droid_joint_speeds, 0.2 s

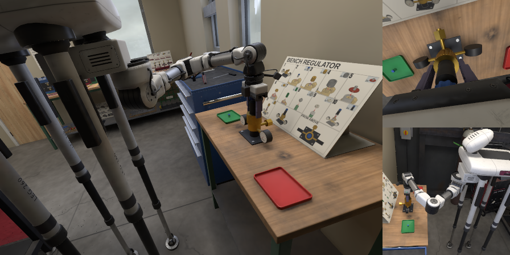R joints -56 91 82 119 -95 -96 118, 659 -29 965, -1 0 -100, -3 -100 0, 58. Torso joints 653. Base. Camera 309 -633 1282, 12 88 -46, 96 -22 -17

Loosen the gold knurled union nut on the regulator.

[0.00, 0.01, 0.10, -0.01, 0.04, 0.07, -2.00, 0.57, 0.036, 0.000, 0.000, 0.00]
